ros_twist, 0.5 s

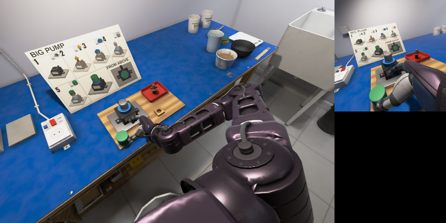R 415 -100 97, 44 64 -62, 83 -56 0, 66, tips 12 0 104, 20 78 105, 5 79 105, -9 34 55, -18 33 50. Base. Camera 110 -47 580, 48 -36 -80, -60 -80 0

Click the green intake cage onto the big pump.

twist: {linear: {x: -0.001, y: 0.001, z: -0.036}, angular: {x: 0.02, y: -0.01, z: 0.00}}
gripper: {position: 0.066}
thumb: {thumb_x: 0.000, thumb_y: 0.000, thumb_z: 0.000}
index: {index_x: 0.000, index_y: 0.000, index_z: 0.000}
middle: {middle_x: 0.000, middle_y: 0.000, middle_z: 0.000}
ring: {ring_x: 0.000, ring_y: 0.000, ring_z: 0.000}
little: {little_x: 0.000, little_y: 0.000, little_z: 0.000}
cmd_vel: {linear: {x: 0.000, y: 0.000}, angular: {z: 0.000}}
